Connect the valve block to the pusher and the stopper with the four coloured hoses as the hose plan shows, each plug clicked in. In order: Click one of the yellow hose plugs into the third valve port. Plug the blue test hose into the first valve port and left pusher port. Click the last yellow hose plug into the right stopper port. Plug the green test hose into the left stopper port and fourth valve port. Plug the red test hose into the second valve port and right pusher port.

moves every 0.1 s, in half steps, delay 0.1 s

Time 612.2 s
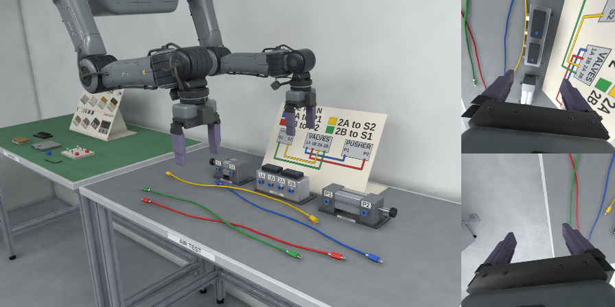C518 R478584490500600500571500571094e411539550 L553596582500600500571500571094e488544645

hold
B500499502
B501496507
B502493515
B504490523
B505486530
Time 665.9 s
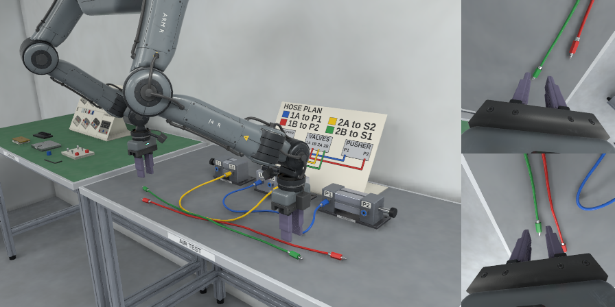C518 R532639492500600500572500570032e456540472 L419637613500600500441500419032e360526576

hold
hold
hold
hold
R502516499500504500500 L503514500501514502500
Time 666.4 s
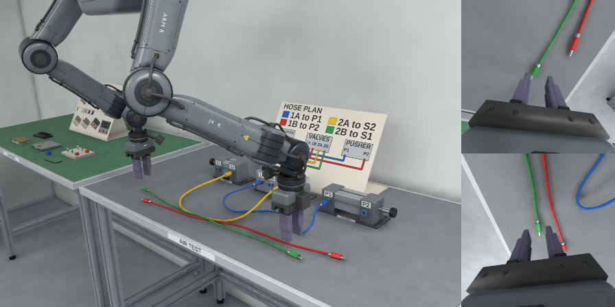C518 R532639492500600500572499570032e456540472 L417638613500600500441500419032e359526576

R505532497500506500500 L507526503501526502500
R505538497500508500500 L507530503500532500500
R502538499498508501500 L504528502500532500500
R500534500 L500532500500526500500
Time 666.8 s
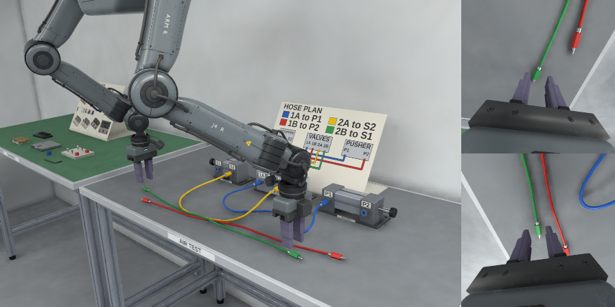C518 R533644492500600500575500567032e459542473 L419643613499600500429500429032e360527582

R502528499 L501536502500518500500
R500520497 L500534500500510500500
R500516500 L500526500
L499514498e506504508
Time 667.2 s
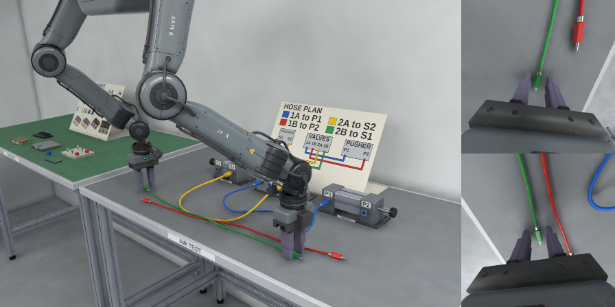C518 R533651491500600500576501565032e463543473 L419650614499600501419500441032e363530587

R500502500
hold
R500500500500500500469 L500500500500500500469
R500500500
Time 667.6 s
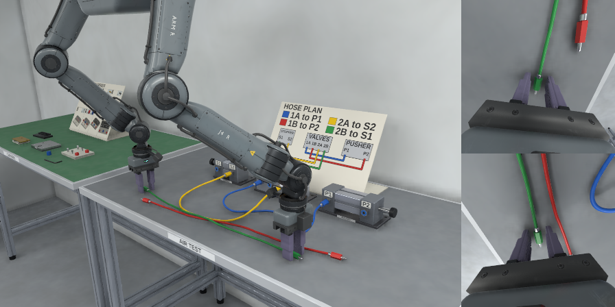C518 R533652491500600500576501565032e463543473 L419652614499600500419500441032e363530588

hold
hold
hold
hold
hold
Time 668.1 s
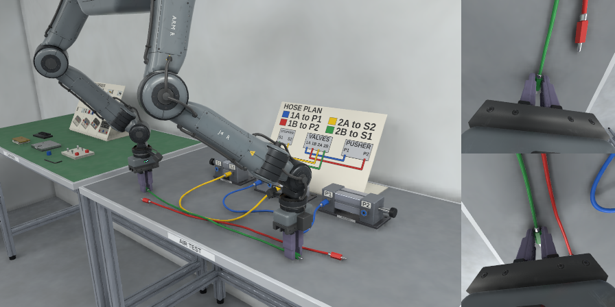C518 R533652491500600500576500565015e463543473 L419652614499600500419500441014e363530589

hold
R501496502 L500496500
R500474503 L502478499
R499448506500496500500 L503458500500504500500
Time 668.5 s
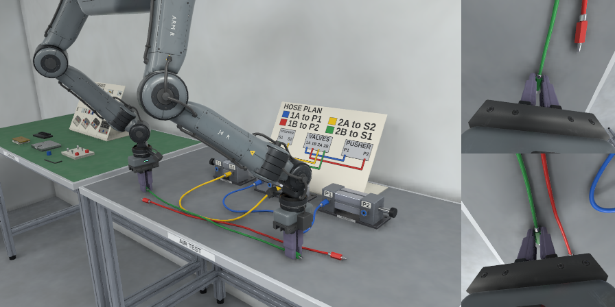C518 R533651492500600500576500565014e463543473 L419651614499600500419500441014e363530588

R499436516500484500500 L507444503500514500500
R502436528500474500500 L513442505500524500500
R505450535500468500500 L520452508500528500500e483486524
R507466537500464500500 L522464507500530500500e492494530
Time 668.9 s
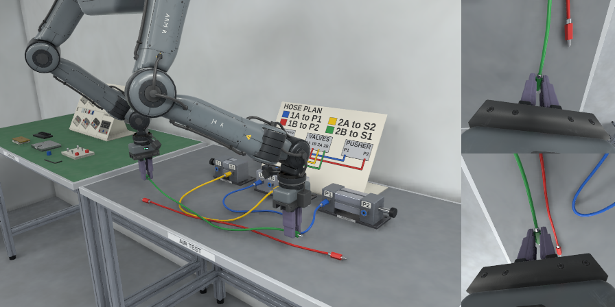C518 R533637496500600500566500575014e457541472 L421639614500600501412500452014e358526589

R503476539501464502500 L527472508499530498500e501500529
R503482539501464502500 L529478509497530500500
R506486543500464500500 L530482511498532501500
R506490543500466500500 L534484510500532500500
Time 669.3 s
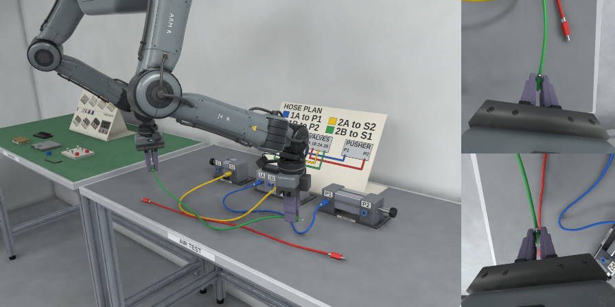C518 R534632505500600500543500590014e460541469 L426633616500600500404500473014e357526595

R504492544501466502500 L535488512500530500500
R502494545501464502500 L535492512500530500500
R505494545500464500500 L535494512500530500500
R507496544500466500500 L535494512498530501500
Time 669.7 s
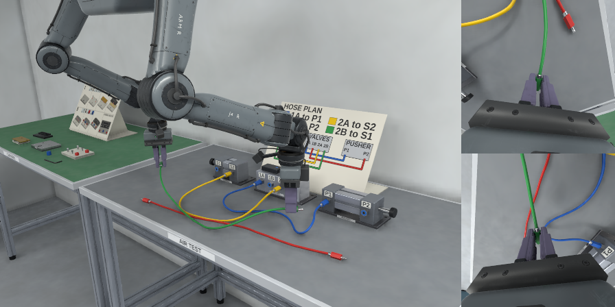C518 R535631514500600500517500599014e466542468 L434631619500600501400500497014e361528601

R505498545500466500500e539506499 L537496511498530501500
R504498544501466502500e538506502 L537498511500530500500
R506500543501464502500e536506509 L535500512500530500500
R505500545501464502500 L536500513500532500500
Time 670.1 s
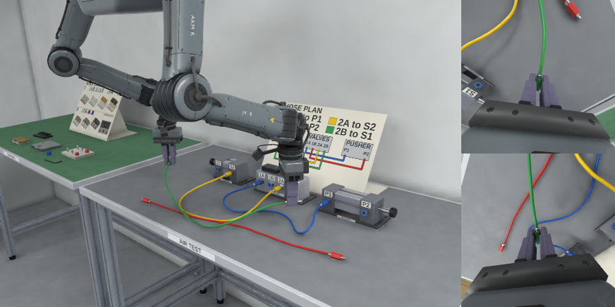C518 R536630524500600500490500600014e475543468 L442630621500600500402499520014e367532606

R504502547500466500500 L536500513500532500500
R505502545500466500500 L535502512500530500500
R506504543500464500500 L537504511497530500500
R507504544500464500500 L536506513498530501500e538508532
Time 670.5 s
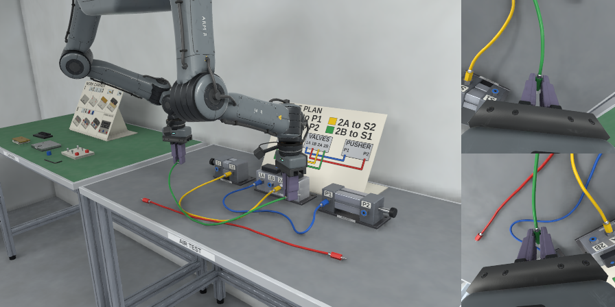C518 R538631534500600500464500593014e483545471 L450631624500600501410499543014e374534612

R507506544500466500500 L536506513500530500500e538506532
R506506547501466502500 L536508513500530500500
R507510551501466502500 L539510514500528500500
R509512555500470500500 L542512514500524500500
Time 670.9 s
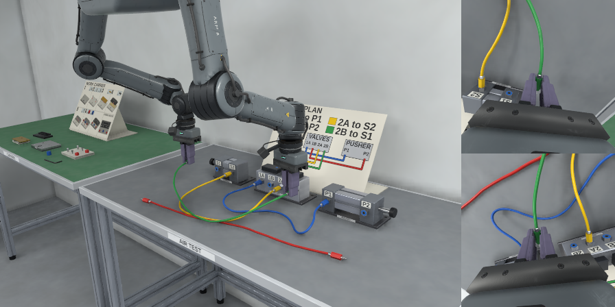C518 R539632544500600500440500580014e491545476 L458632627499600500422499563014e383536618

R510514549500480500500 L538514515500516500500
R507516541502490499500 L529516514500510500500
R505516528502494499500 L520514508
R504512519 L513512505
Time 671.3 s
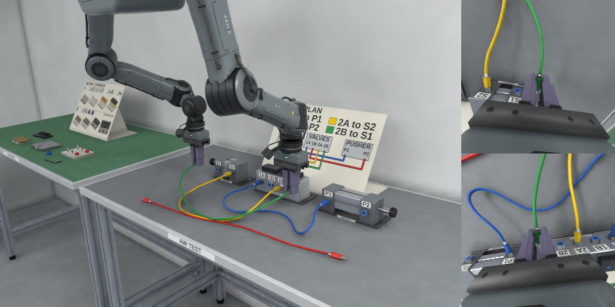C518 R541636554500600500430500571014e499545484 L466636630499600500430499571014e392538622

R503506510 L507508503
hold
R500502500
hold
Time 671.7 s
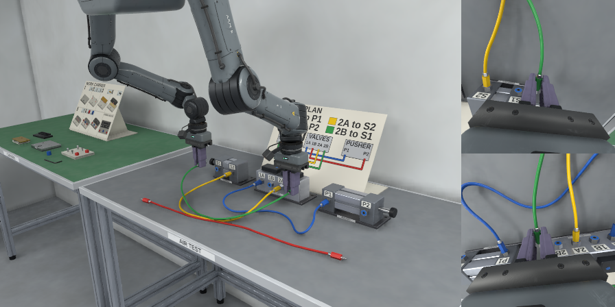C518 R541637556500600500430500571014e501544487 L467637630499600500430499571014e394538622

L501500502
hold
R498498504 L503500498
R486500515498500501500 L514500485
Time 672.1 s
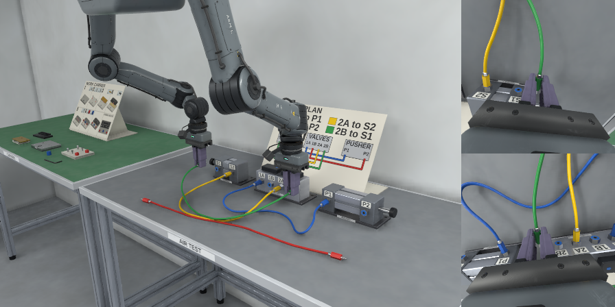C518 R541637556500600500430500571014e501544487 L467637630500600501429499571014e394538622

R472502527 L525502473499502498500
R470510531 L531510471
R475520527500498500500 L528520478
R489522523 L523522491
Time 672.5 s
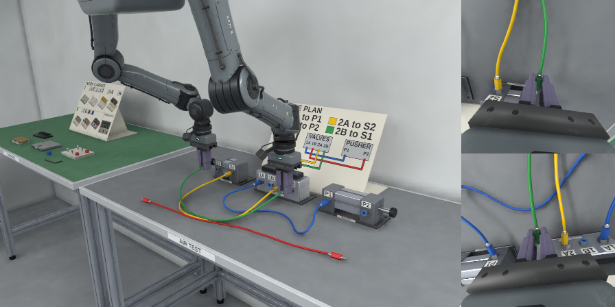C518 R536639562500600499429500571014e501545490 L473639625500600500430500572014e397540620

R500518517 L516518501
R508510511 L512510506
R507504507 L510504507
R510500510 L510502507
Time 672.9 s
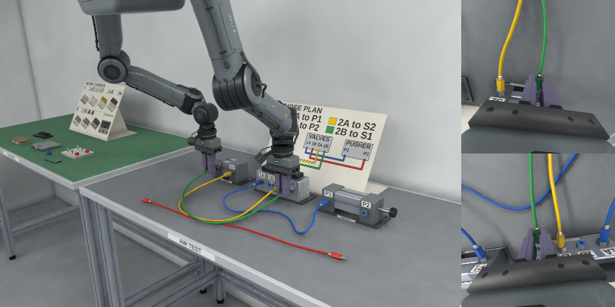C518 R536642565500600499429500570014e503544495 L476642626500600500430500572014e402541620

R510500510 L510498510
R513498511 L514496512
R515496514 L516494516
R515496514
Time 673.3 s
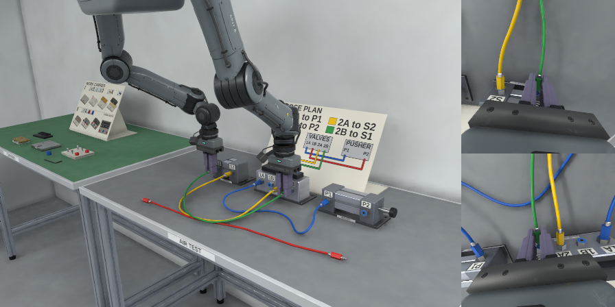C518 R537642566499600499429500570014e504544497 L477642627499600499430500572014e405541620

hold
hold
R515496514 L515496514502500496500
R519494521503500498500 L521496519
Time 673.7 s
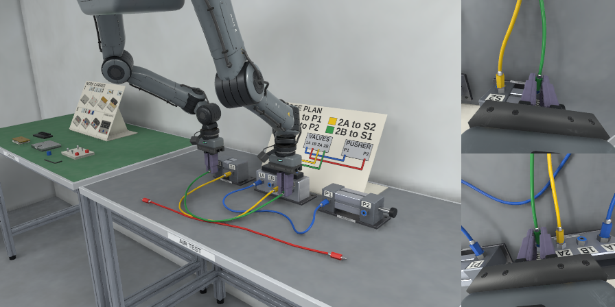C518 R538642567499600499429500570014e504543498 L478642627499600499430500572014e406541620

R526494526 L527494525504498495500
R529492531505502497500 L531492530
R529490531 L532490531
hold
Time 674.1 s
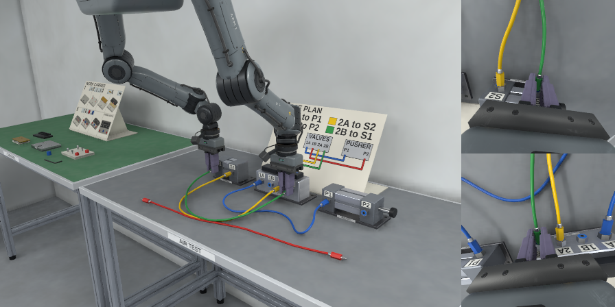C518 R539642568498600498429500571014e506543501 L479642628500600499430500572014e407541621

R517492517 L519494516
R509496509505500497500 L509496509503500498500
R502496503503500498500 L504498502
R497498500 L499500498
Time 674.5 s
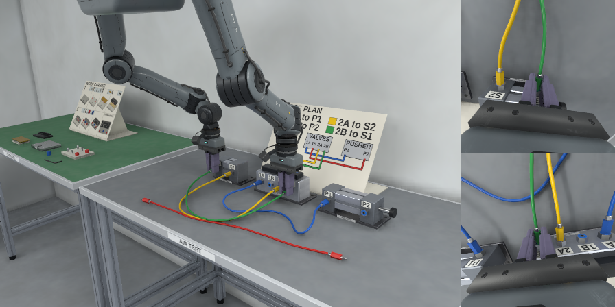C518 R539642568499600499429500571014e505543500 L479642628500600500430500572014e407541621

R496498498 L498500497
hold
hold
R500498500500500500518 L500500500500500500518
hold
